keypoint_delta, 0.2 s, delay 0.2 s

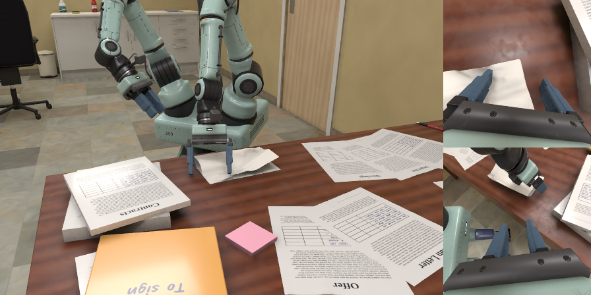R -198 335 1088, 64 72 -27, -39 0 -92, 35. L -33 454 925, 2 85 -53, -100 1 -3, 94. Camera 472, 0 39 92, 100 0 0

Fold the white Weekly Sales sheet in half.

R500500500 L511501495505499489513501508
